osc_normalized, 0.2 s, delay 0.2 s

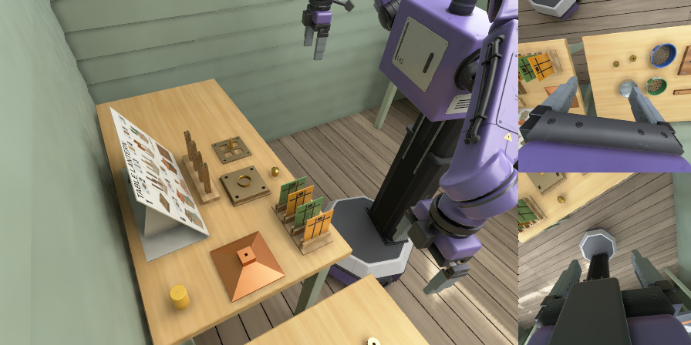R 393 -154 390, 0 0 -100, 0 -100 0, 94. L 422 561 312, 0 0 -100, 0 100 0, 94. Base. Camera 767 758 806, -15 -68 -72, -98 20 2

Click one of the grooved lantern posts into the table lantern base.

[0.000, 0.000, 0.000, 0.000, 0.000, 0.000, -1.00, 0.000, 0.000, 0.000, 0.000, 0.000, 0.000, -1.00, 0.369, -0.004, -0.040]
